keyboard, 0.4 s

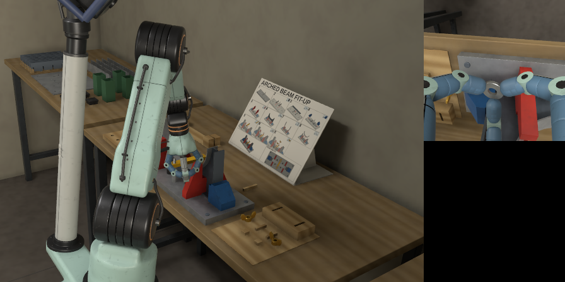R -53 719 1363, 15 99 -3, -12 5 99, 19, tips 0 -19 132, 14 8 131, -16 8 132. Base. Camera 1706, 1 40 92, 100 -4 0

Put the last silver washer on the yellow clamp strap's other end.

> a32 r20 w95 k1 e8 l3 x15 index 1 0 1
